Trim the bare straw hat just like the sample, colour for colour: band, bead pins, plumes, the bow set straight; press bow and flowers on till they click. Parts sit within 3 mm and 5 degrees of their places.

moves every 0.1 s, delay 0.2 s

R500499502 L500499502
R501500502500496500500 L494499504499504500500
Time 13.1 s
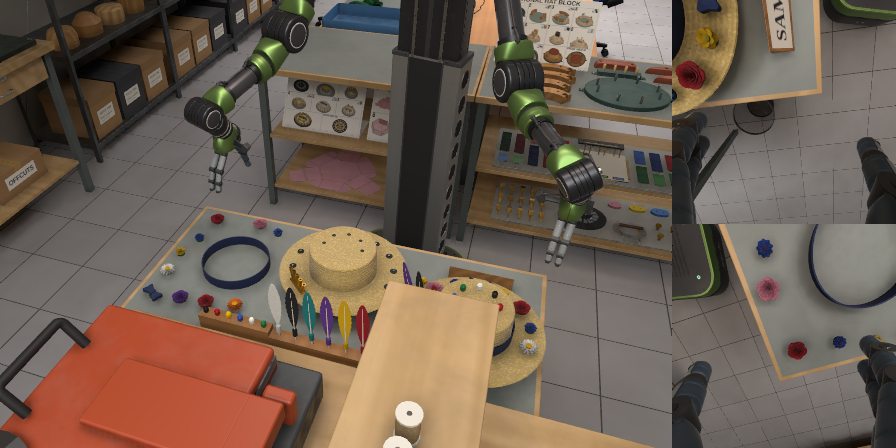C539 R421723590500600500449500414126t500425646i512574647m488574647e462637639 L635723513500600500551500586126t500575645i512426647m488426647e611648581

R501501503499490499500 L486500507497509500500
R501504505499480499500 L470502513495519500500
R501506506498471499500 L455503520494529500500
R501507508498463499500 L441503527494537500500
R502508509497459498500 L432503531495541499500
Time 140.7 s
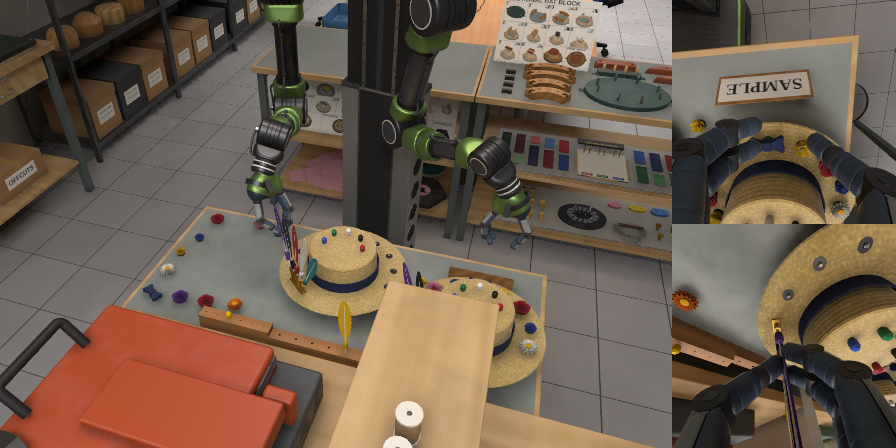C539 R461723528531589465585491553000t500493645i512506646m488507646e462695639 L601727519500600500588500452040t500529646i512472646m488472646e544692600

R502506498
R502506498
R502505499
hold
R500499501
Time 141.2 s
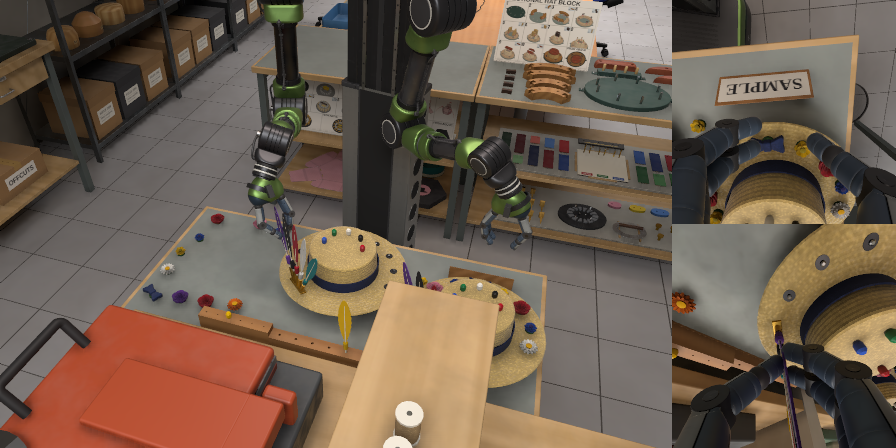C539 R462726526530589466585491552000t500493645i512506646m488507646e462695638 L601727519500600500588500452040t500529646i512472646m488472646e544692600

hold
hold
hold
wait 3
Rt500504498i500496498m500496498
Rt500499500i500501500m500501500
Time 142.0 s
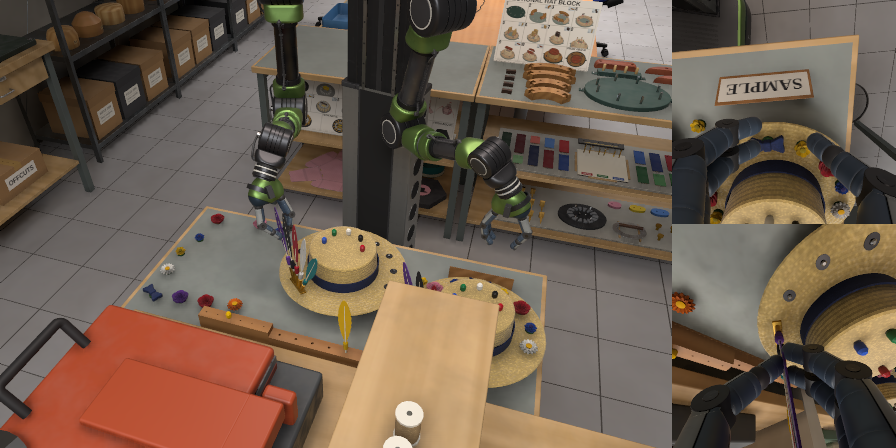C539 R462726526530589466585491552000t500492645i512507646m488507646e462695638 L601727519500600500588500452040t500529646i512472646m488472646e544692600

Rt500498500i500502500m500502500
Rt500497500i500503500m500503500
Rt500497500i500504500m500504500
Rt500492500i500509500m500508500
Rt500491500i500509500m500509500
hold
Rt500496500i500504500
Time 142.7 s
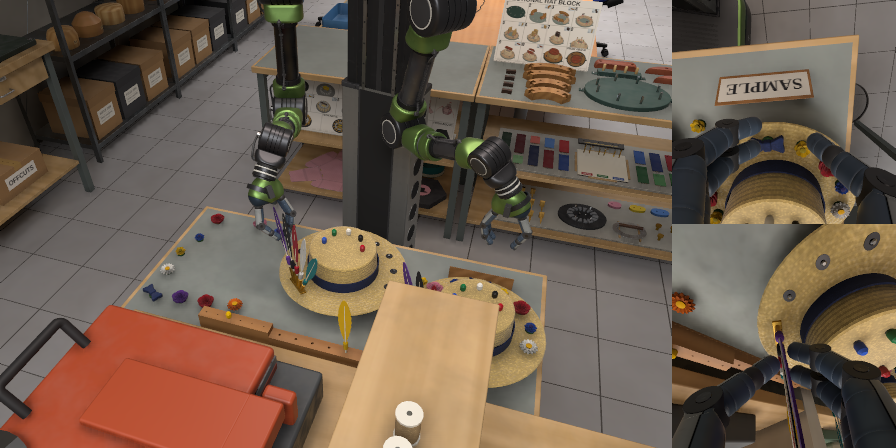C539 R462726526530589466585491552014t500484645i512515646m488515646e462695638 L601727519500600500588500452040t500529646i512472646m488472646e544692600

hold
R499494503
R497486507
R494475512
R492466516t500498500i500501500m500501500
R491460518t500490500i500510500m500510500
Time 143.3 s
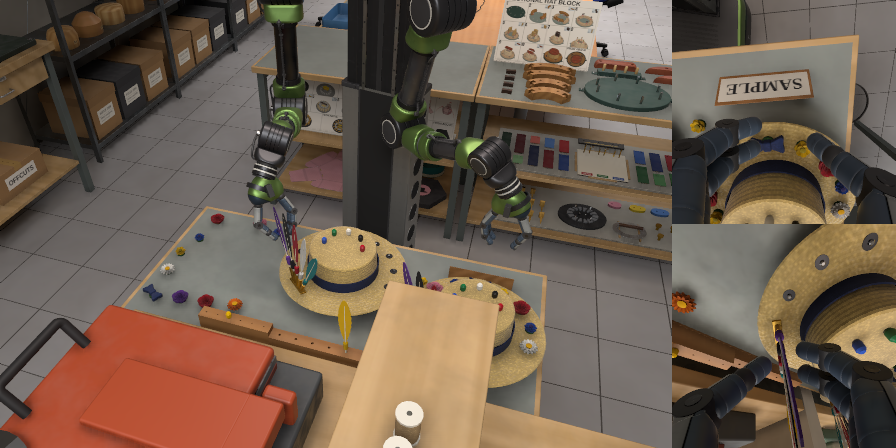C539 R461723527530589466585491552022t500480645i512519647m488519646e462695639 L601727519500600500588500452040t500529646i512472646m488472646e544692600

R490458518t500482500i500518500m500518500
R482463515501503498500t500479500i500521500m500521500
R468473510502509495500
R451489502504517492500
R436506494506523488500
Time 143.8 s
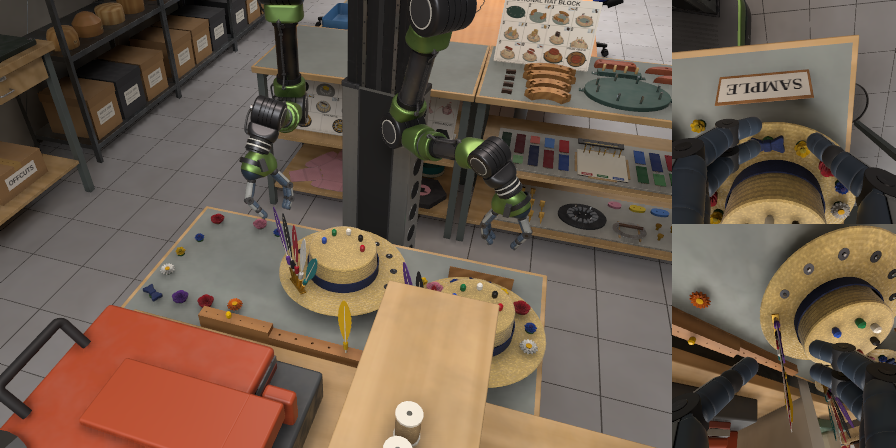C539 R456708534531589466586490550058t500462645i512537647m488536647e463695638 L601727519500600500588500452040t500529646i512472646m488472646e544692600

R427518487509528487500
R424525484512530488500
R424529482515531492500
R426532481517531496500
R428534480520532500500
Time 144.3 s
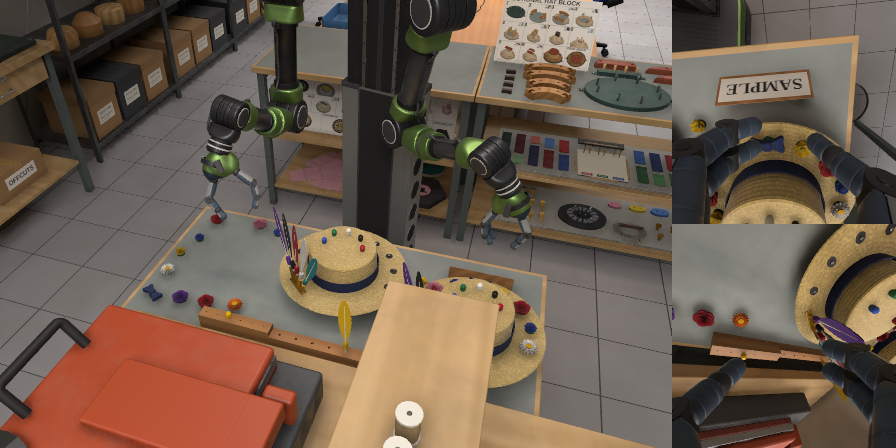C539 R426713529533588465594469512068t500457645i512542647m488542646e457695622 L601727519500600500588500452040t500529646i512472646m488472646e544692600

R430536479522532503500
R431537478522532506500
R432538478522533509500
R436537479521532510500
R442534481519529511500
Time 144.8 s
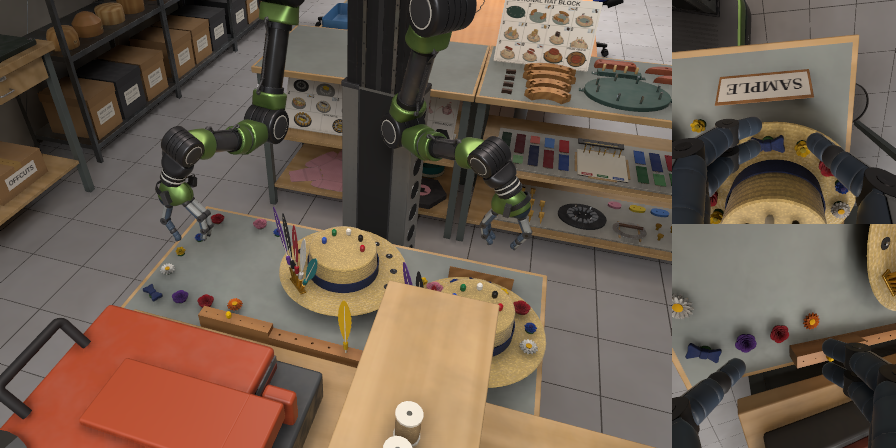C539 R399727522520596478590473466068t500457645i512542647m488542646e443687599 L601727519500600500588500452040t500529646i512472646m488472646e544692600

R450529483515525511500
R460523487511520510500
R473515491507514508500
R486508496504508505500
hold
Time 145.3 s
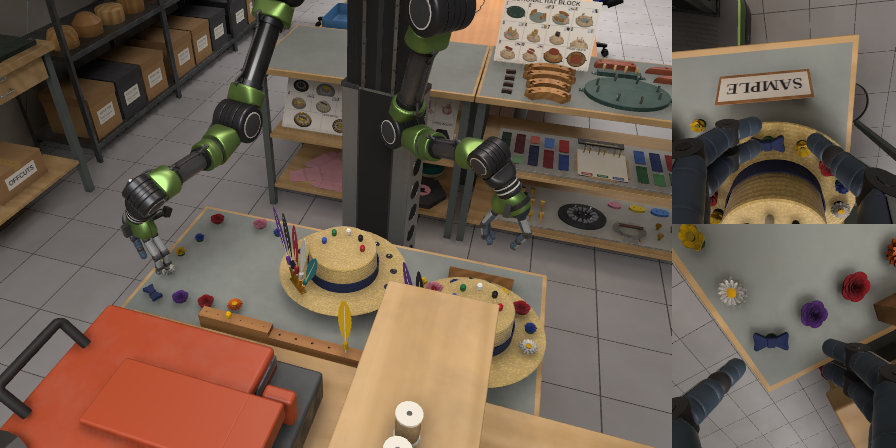C539 R376740515503600497572496431068t500457645i512542647m488542646e430670577 L601727519500600500588500452040t500529646i512472646m488472646e543691601

hold
hold
hold
hold
hold
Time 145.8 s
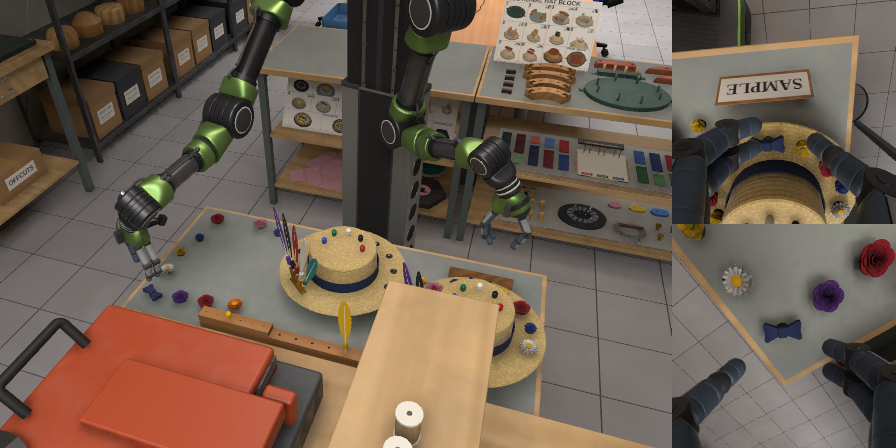C539 R374742514500600500569500427068t500457645i512542647m488542646e428668575 L601727519500600500588500452040t500529646i512472646m488472646e543691601

R500501501 L500501501
R500507501e499506499 L501507501e501508500
R500515501e499515499 L501516501e501517500
R500523501e499523499 L501524501e501525499
R500525501e499526499 L500526501e501528499
R500522501e499522499 L500522501e501524500
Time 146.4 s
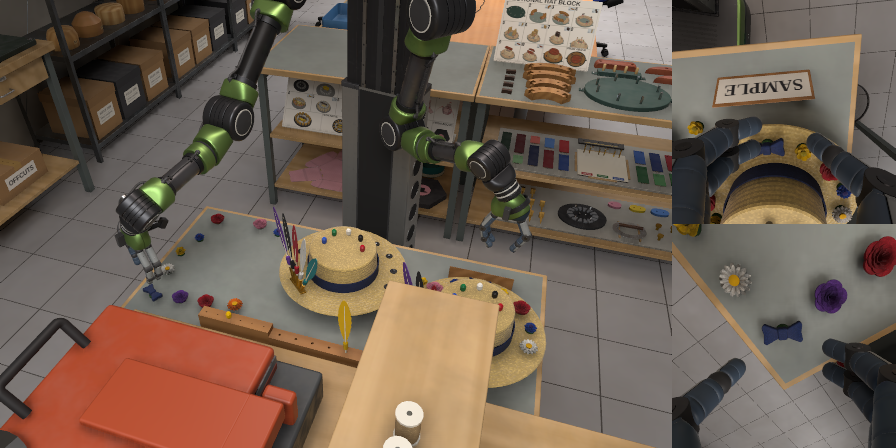C539 R374746514500600500569500427068t500457645i512542647m488542646e428671574 L601731519500600500588500452040t500529646i512472646m488472646e543696601

R501513501e500514499 L500513501e501515500
hold
hold
hold
hold
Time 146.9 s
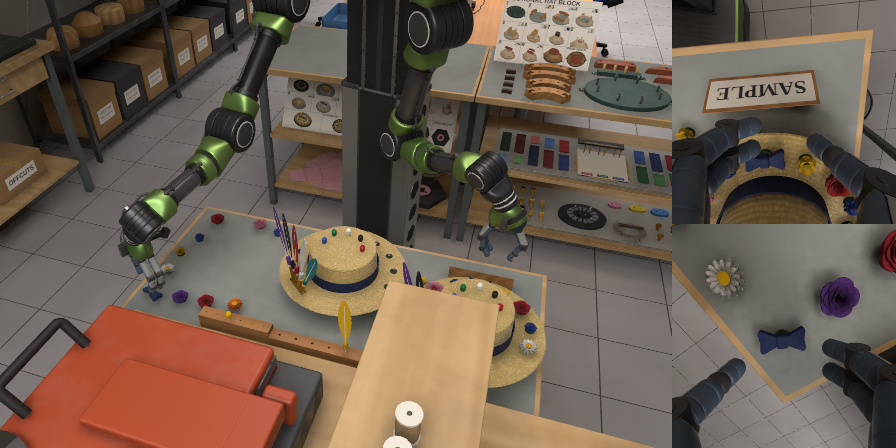C539 R374752514500600500569500427068t500457645i512542647m488542646e428678575 L601737519500600500588500452040t500529646i512472646m488472646e543702601

hold
R500508502
R499516503500499500500
R499524503
R500526502t500504500i500496500m500496500
R500525501t500505500i500495500m500495500
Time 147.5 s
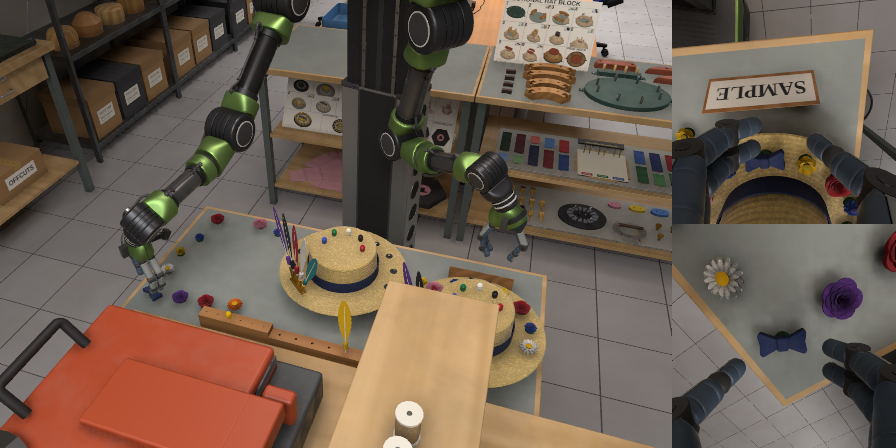C539 R374755514500600500569500428068t500457645i512542647m488542646e428676574 L601737519500600500588500452040t500529646i512472646m488472646e543702601

R501522501t500505500i500495500m500495500
R501514501500500500500t500505500i500495500m500495500
Rt500505500i500495500m500495500
Rt500505500i500495500m500495500
Rt500499500i500495500m500499500
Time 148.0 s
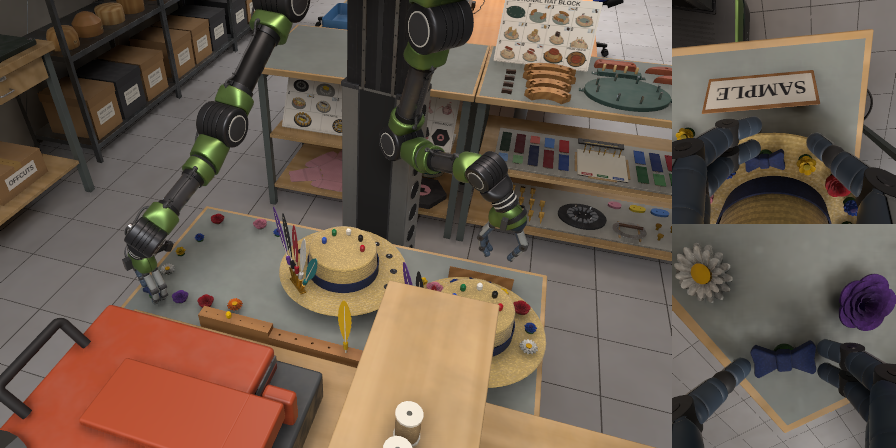C539 R374765514500600500569500428056t500463645i512536647m488536646e424669568 L601737519500600500588500452040t500529646i512472646m488472646e543701601

Rt500506499i500496499m500496499
Rt500512498i500492499m500491499
Rt500519496i500489498m500488498
Rt500517496i500488498m500488498
Rt500517496i500486497m500486497
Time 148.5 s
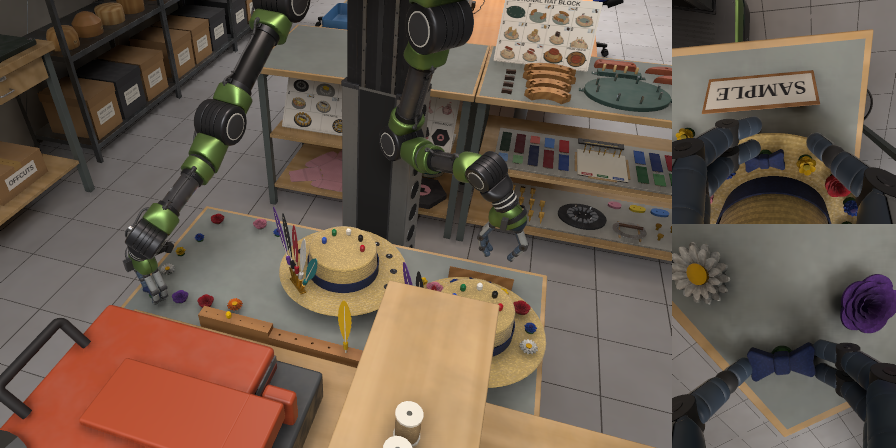C539 R374765514500600500569500428052t500465645i512534647m488534646e424668568 L601737519500600500588500452040t500529646i512472646m488472646e543701601

hold
hold
hold
R501498502
hold
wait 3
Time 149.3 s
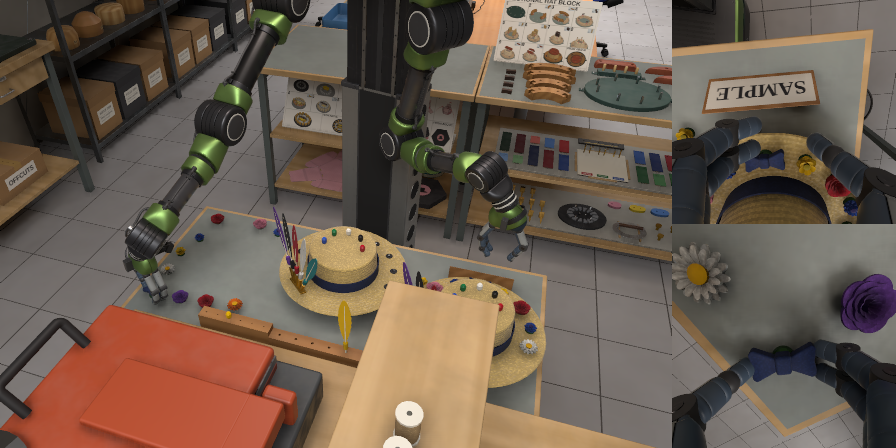C539 R374765514500600500569500428051t500466645i512534646m488534646e425669568 L601737519500600500588500452040t500529646i512472646m488472646e543702601

R501490501
R502481502499501500500
R510477507496505500500
R519478514493510500500 L501500501
R529483522489515500500
R541489530483523500500
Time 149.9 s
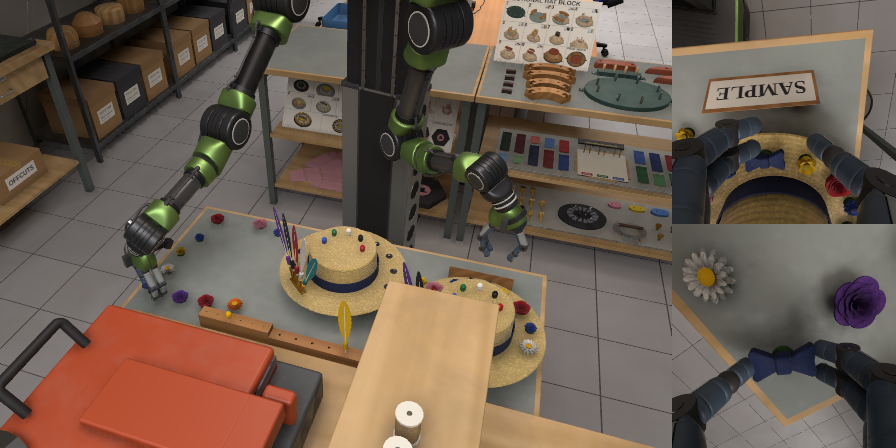C539 R375759515500600498567499426051t500466645i512534646m488534646e430680577 L601737519500600500588500452040t500529646i512472646m488472646e543702601

R553496538478529498500
R561500544475534495500
R564502546474535493500
R565502546474535490500
R566501546475535487500
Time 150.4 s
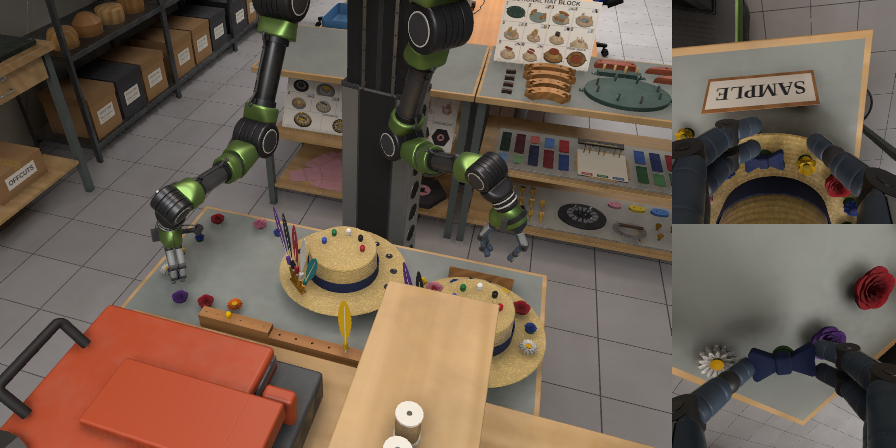C539 R394756527496596472537475410051t500466645i512534646m488534646e447701606 L601737519500600500588500452040t500529646i512472646m488472646e543702600

R568498545477535483500
R570494543481536480500
R572489541486536476500
R572485539491537474500
R572481536497536472500
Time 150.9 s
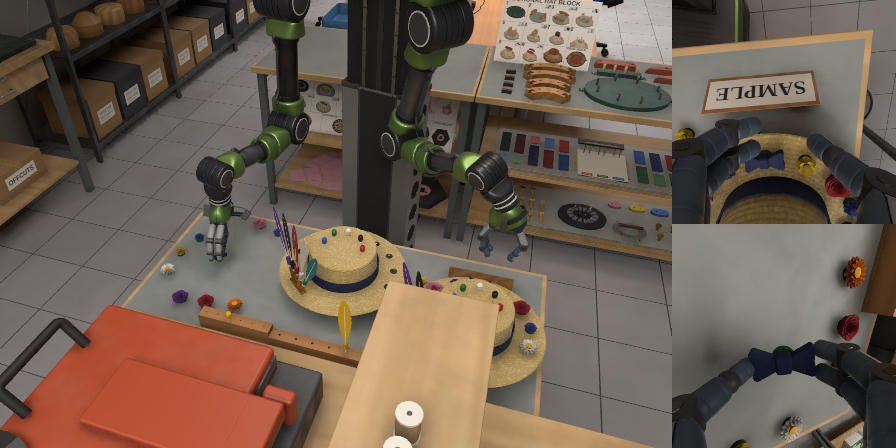C539 R421755545492583445484445418051t500466645i512534646m488534646e465705639 L601737519500600500588500452040t500529646i512472646m488472646e544702600

R571479533502536471500
R572477530506536471500
R573478528510536472500
R576480525514535474500
R579483521518534476500
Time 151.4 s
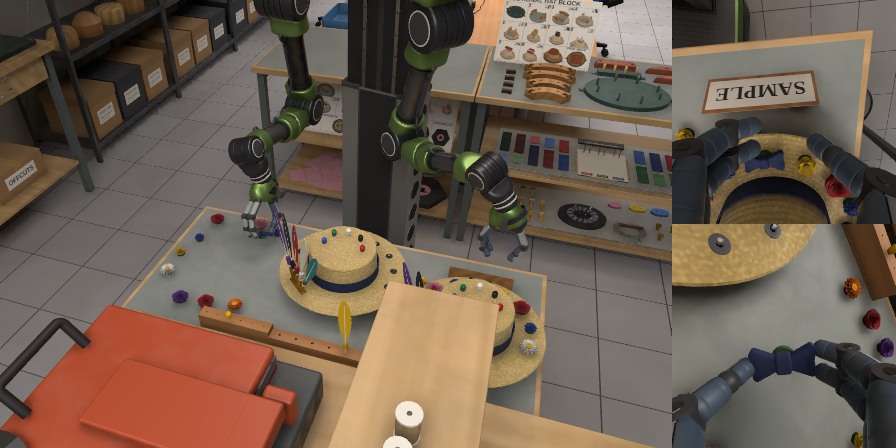C539 R450747559495585448428460443051t500466645i512534646m488534646e472701659 L601737519500600500588500452040t500529646i512472646m488472646e544702600

R582489515523531479500
R583493508527529482500
R583496499527530486500
R581497490525534490500
R575498483521537495500
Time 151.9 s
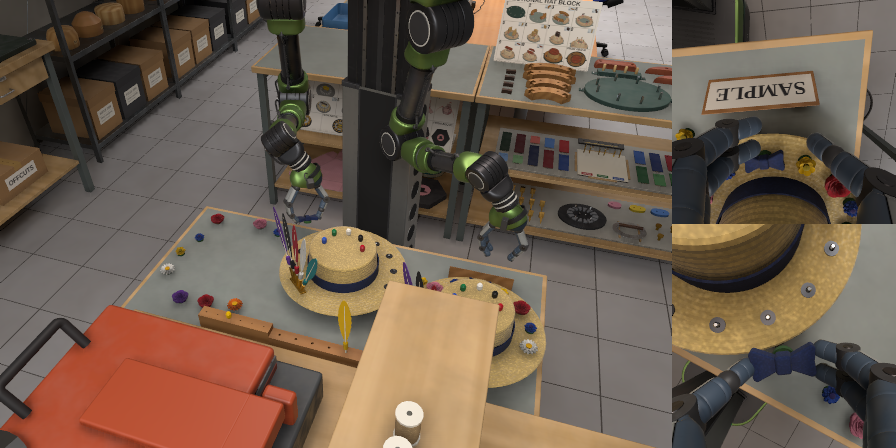C539 R482742566502597475403496478051t500466645i512534646m488534646e460702659 L601737520500600500588500452040t500529646i512472646m488472646e544702600

R566498479515537499500
R549503482510530501500
R532508488505520501500
R516509495502511500500
hold
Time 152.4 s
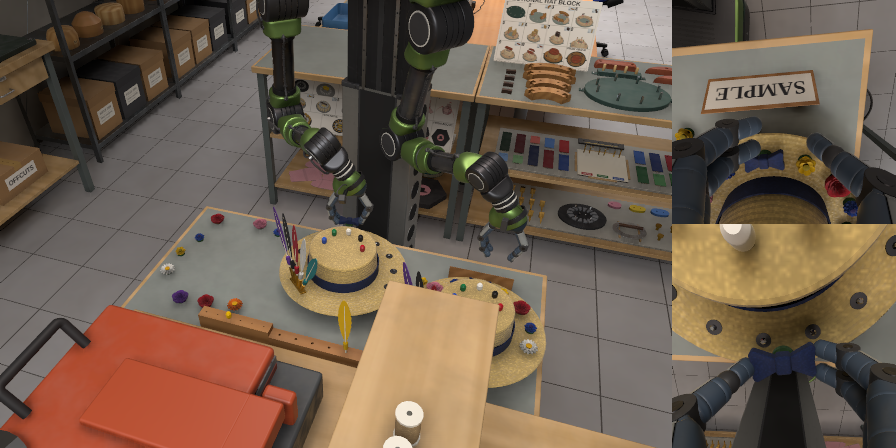C539 R509742560499600499403500525051t500466645i512534646m488534646e458705641 L601737519500600500588500452040t500529646i512472646m488472646e544702600

hold
R500500500
hold
hold
hold
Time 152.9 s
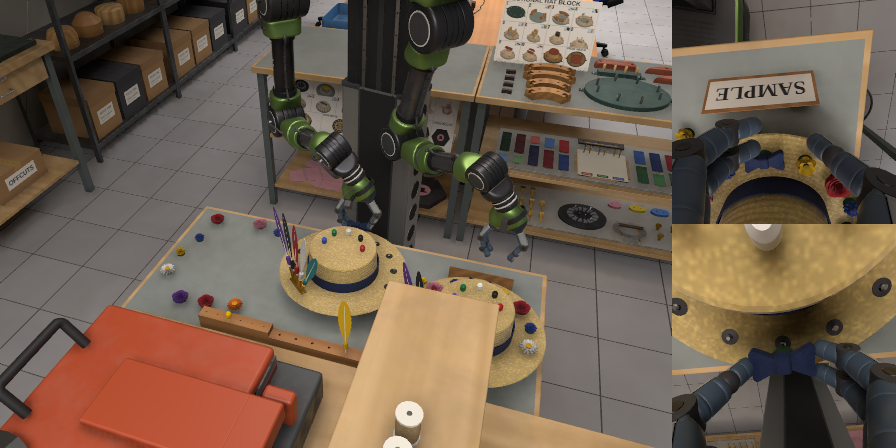C539 R511744559500600500405500531051t500466645i512534646m488534646e458705640 L601737519500600500588500452040t500529646i512472646m488472646e544702600

hold
R499500500
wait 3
R500508501501501499500
R499515501501502499500
R499519501
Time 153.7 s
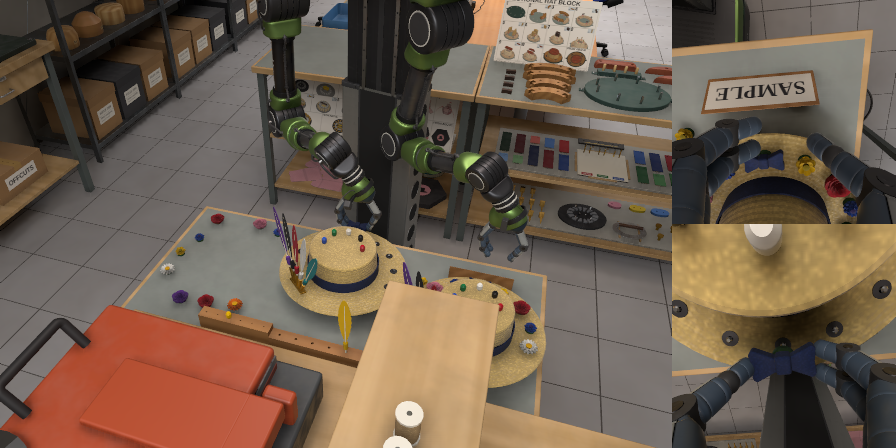C539 R511744558500600500405500531051t500466645i512534646m488534646e458705640 L601737519500600500588500452040t500529646i512472646m488472646e544702600

R499517501501501499500
R500512501
R500508501
R500506500
R500505500
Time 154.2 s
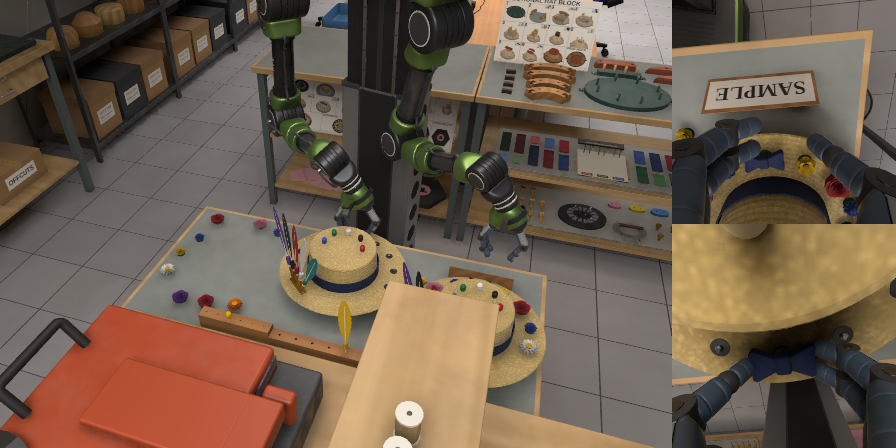C539 R511751559501600502406501533051t500466645i512533646m488534646e458705641 L601737519500600500588500452040t500529646i512472646m488472646e544702600

hold
R499503500
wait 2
R499502500t500508499i500493499m500493499
R499501500t500501500i500500501m500500501
R499500500t500499500i500501500m500501500
R499498500t500498500i500503500m500503500
R499489501t500497500i500504500m500504500
R498480502499498500500t500497500
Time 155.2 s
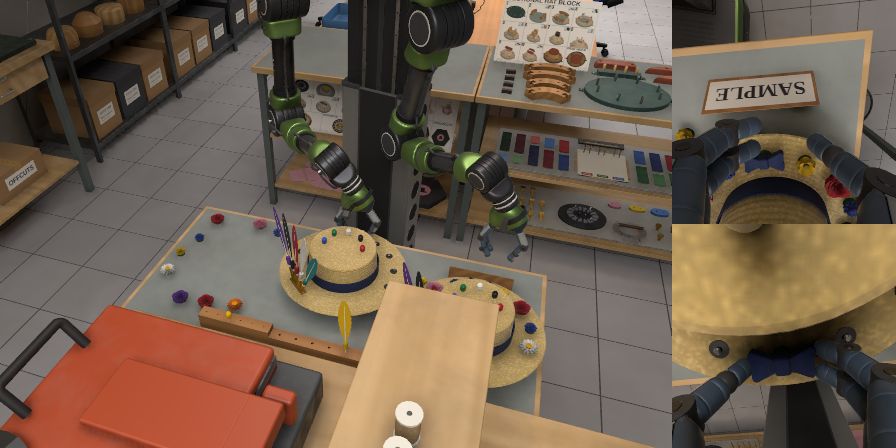C539 R511751558501600502406501533055t500464645i512535647m488536646e458705641 L601737519500600500588500452040t500529646i512472646m488472646e544702600

R491477508496489500500t500497500
R483481515493477499500i500502500
R475492522490467500500m500501500
R472501526489461500500t500504500i500496500m500496500
R470507527488459502500t500503500i500497500m500498500
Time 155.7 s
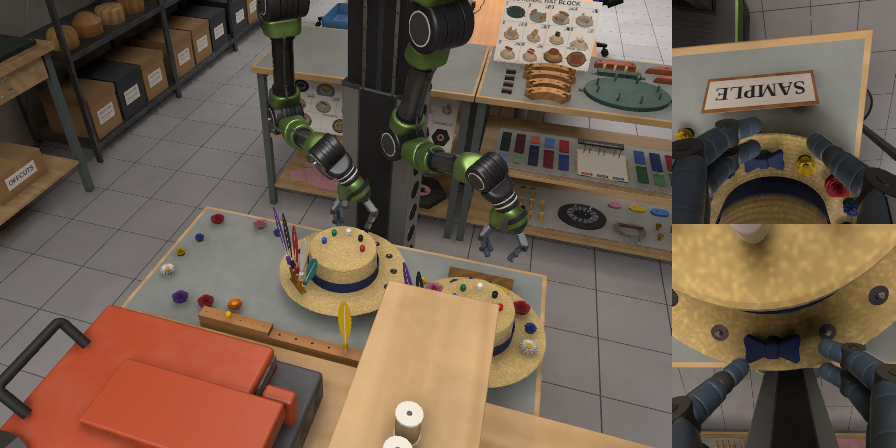C539 R507744562502600495401502513062t500460645i512539647m488539647e457705646 L601737519500600500588500452040t500529646i512472646m488472646e544702600

R470509527488458503500t500508499i500493499m500494499
R470510527487458504500t500502500i500499500m500499500
R470510527487458505500t500508499i500494499m500494499
R470510527487459507500t500499501i500500501m500499501
R470510527486459509500
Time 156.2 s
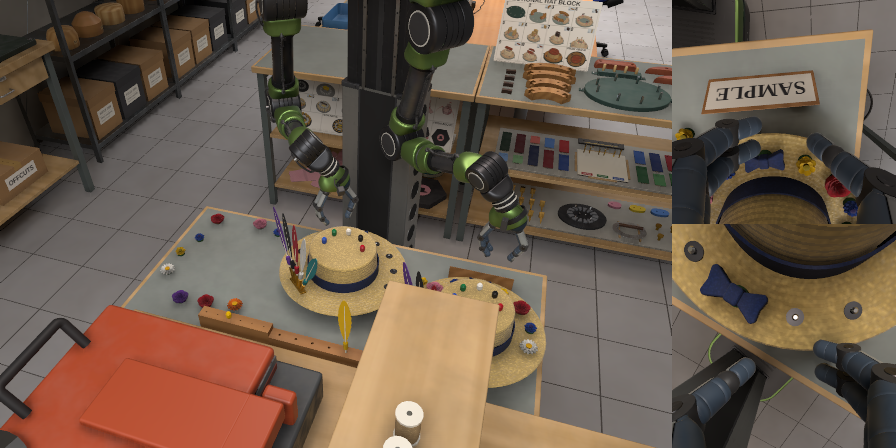C539 R494748573506598479411496456051t500466645i512534646m488534646e455701660 L601737519500600500588500452040t500529646i512472646m488472646e544702600

R470510527486460510500
R470510527486460512500i500501500m500501500
R469509526487460513500
R468508524488460515500
R467507522490460516500
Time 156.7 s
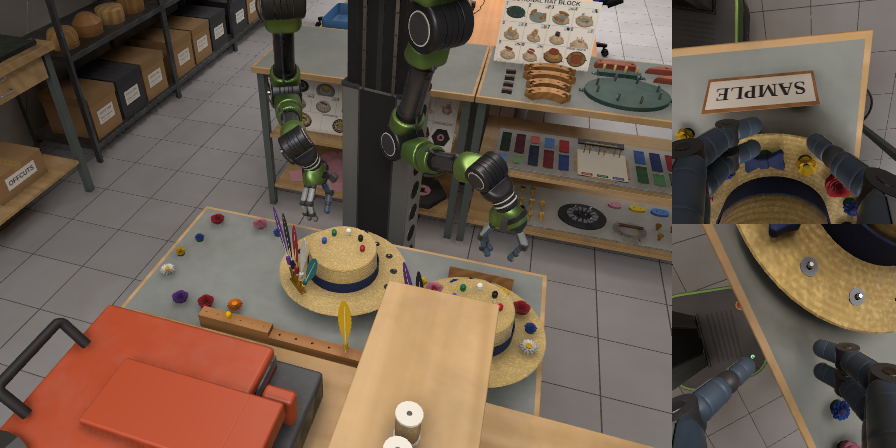C539 R481752583509593464451472417052t500465646i512534647m488534647e456696674 L601737519500600500588500452040t500529646i512472646m488472646e544702600

R466506519491461517500
R465505515494461518500
R464503512497460519500
R463501508501460519500
R463499504504461519500
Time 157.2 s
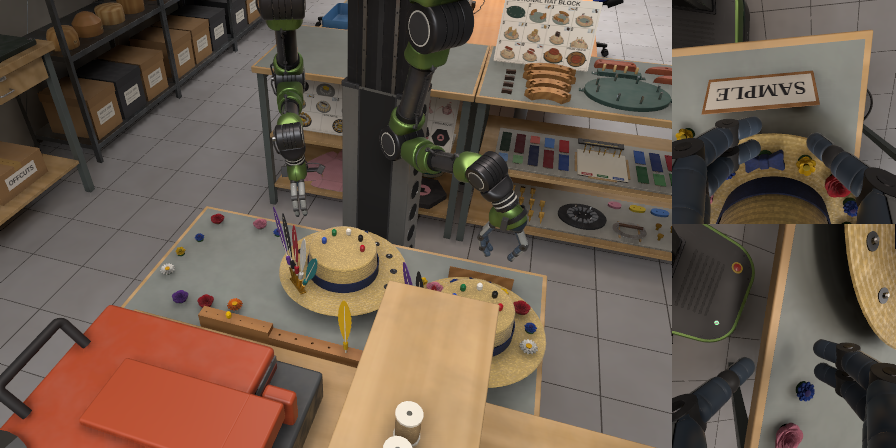C539 R467754591510590458510457410052t500465646i512534647m488534647e460690684 L601737519500600500588500452040t500529646i512472646m488472646e544702600

R462497498508461518500
R462495494511462518500
R461494490515462516500
R461493488517462515500
R462493487518463512500
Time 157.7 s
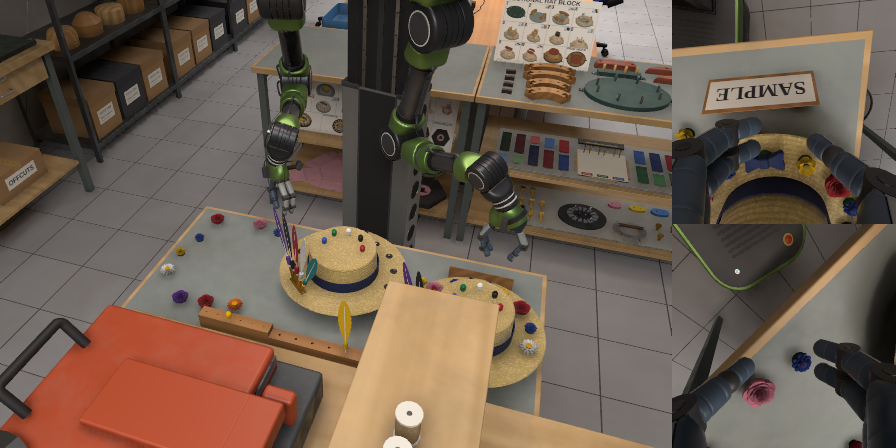C539 R452753591507596474565476428052t500465646i512534647m488534647e465693679 L601737519500600500588500452040t500529646i512472646m488472646e544702600

R464493487517465510500
R472500489514472507500
R481506492509481505500
R490508496505490503500
hold
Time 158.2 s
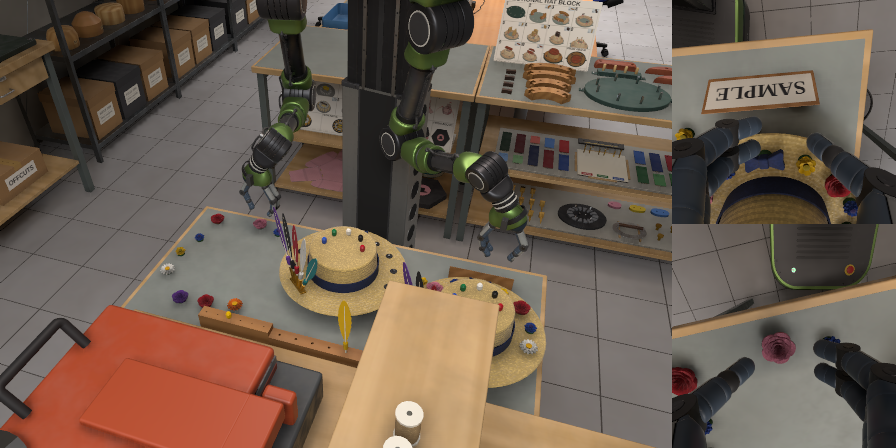C539 R439752587502600498592498462052t500465646i512534647m488534647e467699667 L601737519500600500588500452040t500529646i512472646m488472646e544702600

hold
hold
R501507499
R501514499
R501521499
R501524499t500504500i500495500m500496500
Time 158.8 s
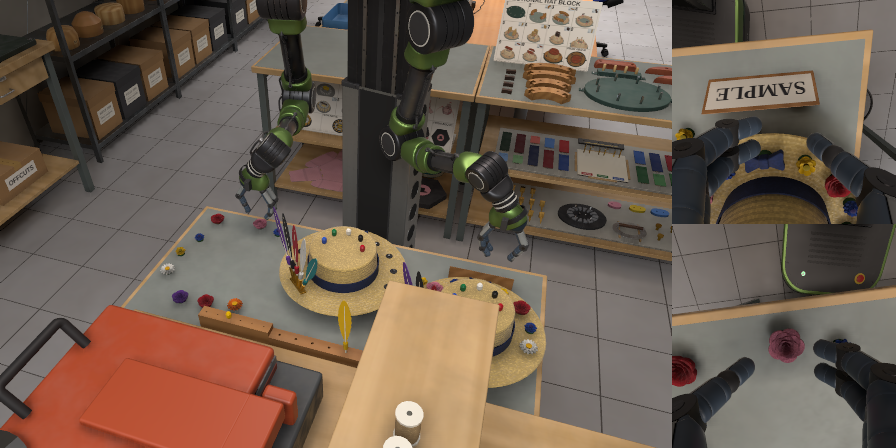C539 R437755587500600500594500465052t500465646i512534647m488534647e467699666 L601737519500600500588500452040t500529646i512472646m488472646e544702600

R501523500499500500500t500505500m500495500
R500520500t500505500i500495500m500495500
R500513501t500505500i500494500m500495500
R500507501t500505500i500494500m500495500
Rt500505500i500494500m500495500
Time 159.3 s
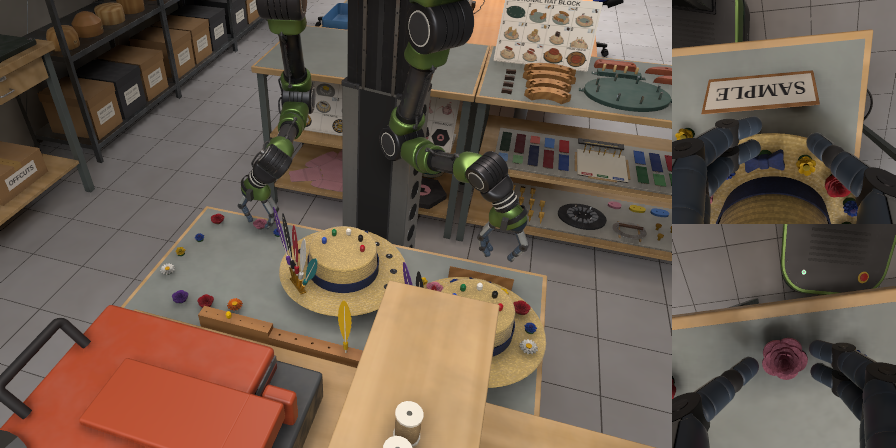C539 R438764587500600500594500465043t500470646i512529647m488530647e467700665 L601737519500600500588500452040t500529646i512472646m488472646e544702600

Rt500505500i500494500m500495500
Rt500500499i500499500m500494500
Rt500504499i500496499m500497499
Rt500511496i500492497m500493497
Rt500516495i500489496m500491496
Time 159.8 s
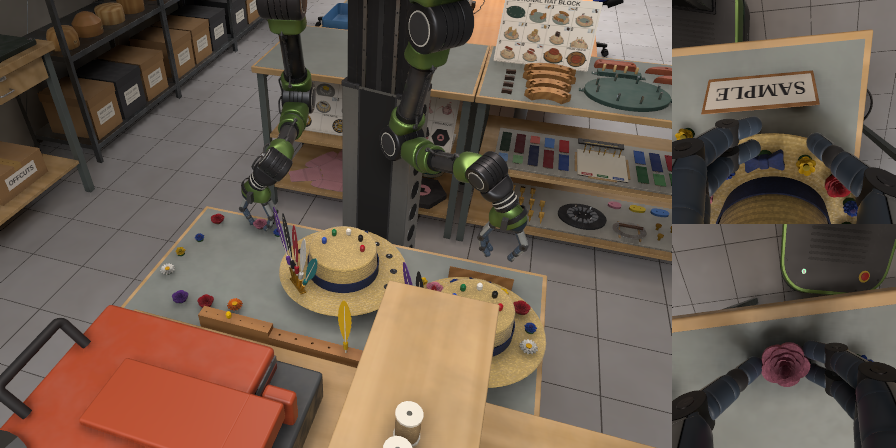C539 R438765587500600499594500465035t500473645i512525647m488524647e467699666 L601737519500600500588500452040t500529646i512472646m488472646e544702600

Rt500513497i500491498m500492498
Rt500511497
R500495500i500490497
R500487500m500491498
R504478497500498500500
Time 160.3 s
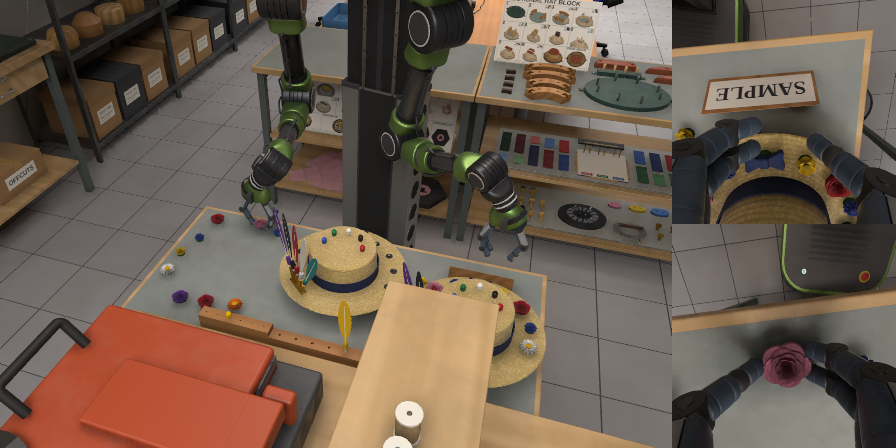C539 R438765587500600499594500465033t500475645i512525647m488525647e467699666 L601737519500600500588500452040t500529646i512472646m488472646e544702600

R512470491500493500500
R526469481500486500500
R541472470500477500500t500512497i500489497m500490497
R553476462500470500500t500513496i500488497m500489497
R559479457501467500500t500515495i500487496m500488496
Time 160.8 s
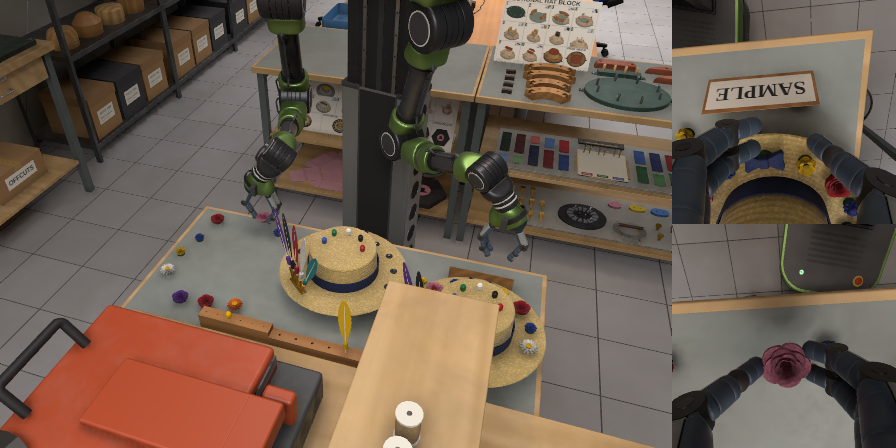C539 R444754582500600499598500478032t500475645i512524647m488525646e462700664 L601737519500600500588500452040t500529646i512472646m488472646e544702600

R561479455501465500500i500486496
R562480455501465499500
R560480457500466499500
R557481460500468499500
R546487467500474499500
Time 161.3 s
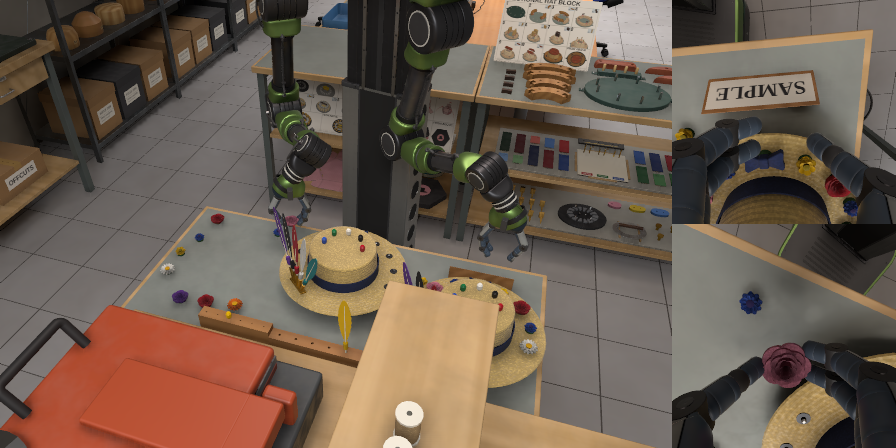C539 R469745563499600500597501526032t500475645i512524647m488524646e456704647 L601737519500600500588500452040t500529646i512472646m488472646e544702600

R532498477500482499500
R517505487499490499500
R507506495
hold
hold
